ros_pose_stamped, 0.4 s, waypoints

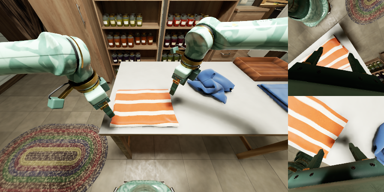R 521 -154 124, 6 6 -100, 71 -71 0, 81. L 412 148 124, 7 -8 -99, 77 64 0, 81. Base. Head 0 49. Camera 199 0 428, 66 0 -75, 0 -100 0
right_pose: {position: {x: 0.5207, y: -0.1542, z: 0.1238}, orientation: {x: -0.923, y: -0.383, z: -0.039, w: 0.018}}
right_gripper: {position: 0.0807}
left_pose: {position: {x: 0.4119, y: 0.1482, z: 0.1242}, orientation: {x: 0.422, y: 0.905, z: -0.022, w: 0.050}}
left_gripper: {position: 0.0808}
base: {forward: 0.0000, left: 0.0000, turn_left: 0.000}
head: {pan: 0.002, tilt: 0.849}

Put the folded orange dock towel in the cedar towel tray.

right_pose: {position: {x: 0.5639, y: -0.0729, z: 0.1068}, orientation: {x: -0.977, y: -0.212, z: 0.011, w: 0.005}}
left_pose: {position: {x: 0.4085, y: 0.0814, z: 0.1062}, orientation: {x: 0.225, y: 0.972, z: -0.014, w: 0.060}}
base: {forward: -0.0001, left: 0.0000, turn_left: 0.000}
